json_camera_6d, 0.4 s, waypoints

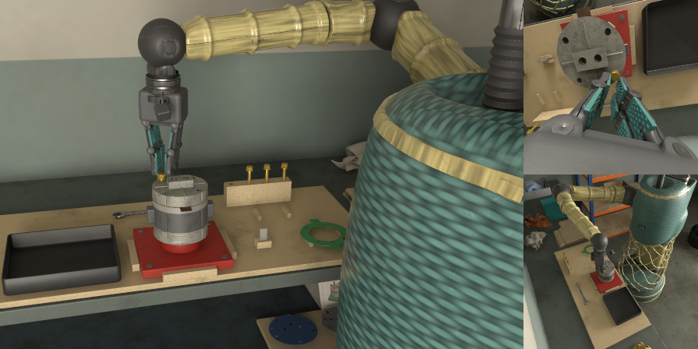R -187 -23 1227, -4 92 39, -98 -10 15, 13. Base. Camera 642, 3 -92 -38
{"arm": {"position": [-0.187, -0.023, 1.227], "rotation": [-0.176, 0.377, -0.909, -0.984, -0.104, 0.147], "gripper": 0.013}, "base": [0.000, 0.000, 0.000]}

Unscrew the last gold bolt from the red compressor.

{"arm": {"position": [-0.204, -0.021, 1.222], "rotation": [0.570, 0.338, -0.749, -0.821, 0.192, -0.538], "gripper": 0.007}, "base": [0.000, 0.000, 0.000]}
